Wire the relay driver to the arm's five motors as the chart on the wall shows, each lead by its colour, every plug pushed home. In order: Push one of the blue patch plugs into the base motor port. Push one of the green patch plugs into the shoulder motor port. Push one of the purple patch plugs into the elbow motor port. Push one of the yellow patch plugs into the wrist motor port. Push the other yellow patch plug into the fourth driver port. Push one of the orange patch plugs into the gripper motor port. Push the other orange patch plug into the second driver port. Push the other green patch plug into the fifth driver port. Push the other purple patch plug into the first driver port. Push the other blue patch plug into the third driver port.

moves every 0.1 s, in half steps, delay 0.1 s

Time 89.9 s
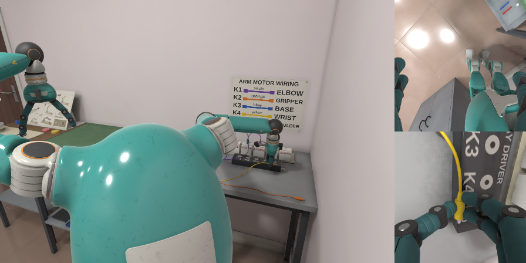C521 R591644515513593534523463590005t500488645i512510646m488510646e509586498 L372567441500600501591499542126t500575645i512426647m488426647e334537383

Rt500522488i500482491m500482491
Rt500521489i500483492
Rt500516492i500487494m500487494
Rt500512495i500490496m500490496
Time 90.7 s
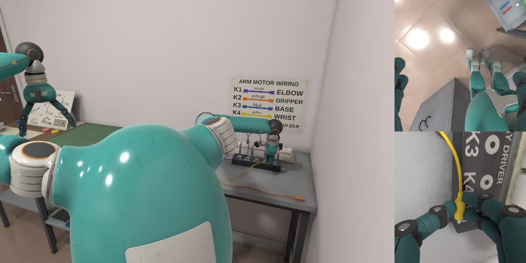C521 R591644515513593535523463590006t500487645i512510646m488510646e509586498 L372567441500600501591499542126t500575645i512426647m488426647e334537383

Rt500505498
Rt500504499
Rt500505499i500495499m500496499
Rt500504499
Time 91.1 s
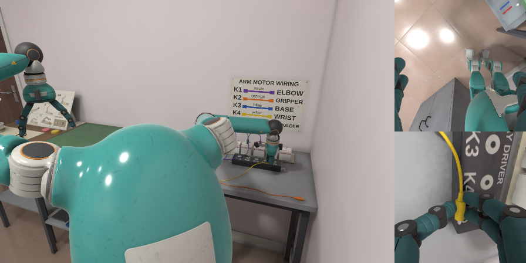C521 R591645515513593535523463590007t500487645i512511646m488511646e509587498 L372567441501600501591499542126t500575645i512426647m488426647e334537383

Ri500495499
Ri500496499
hold
hold
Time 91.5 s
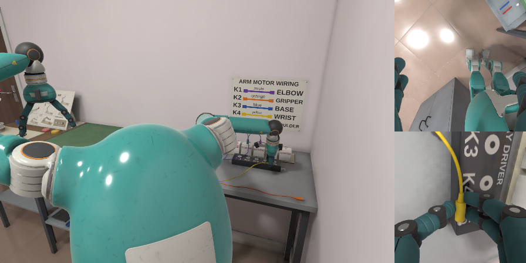C521 R591645515513593535523463590007t500487645i512511646m488512646e509587498 L372567441500600501591499542126t500575645i512426647m488426647e334537383

R500508500t500511496i500491497m500491497
R500500500t500519491i500484494m500484493
R500482502498504500500t500524487i500480491m500480490
R499456504500510502500i500480491e498466507
R497440513505518503500t500518491i500485494m500485494e491452506
R496442524507528504500t500517492i500486494m500486494
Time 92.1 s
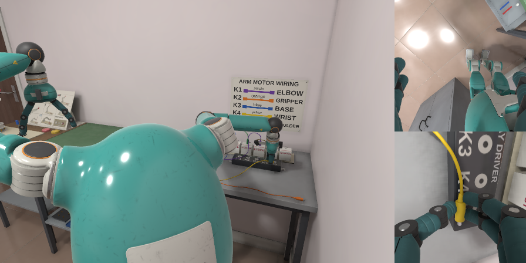C521 R591639516513593534528463589005t500488645i512510646m488511646e508581499 L372567441500600501591499542126t500575645i512426647m488426647e334537383

R495450532509534504500
R494462536511534502500m500486494
R494470536515534501500
R497474532516534498500
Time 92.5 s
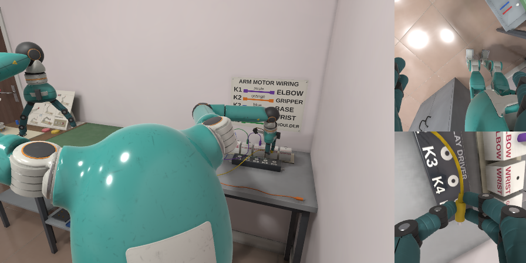C521 R590629523520590538549458576006t500488645i512511646m488511646e503574499 L372567441500600501591499542126t500575645i512426647m488426647e334537383

R498478527516534498500
R498482527518532498500
R500486527520530497500
R502488524522530497500
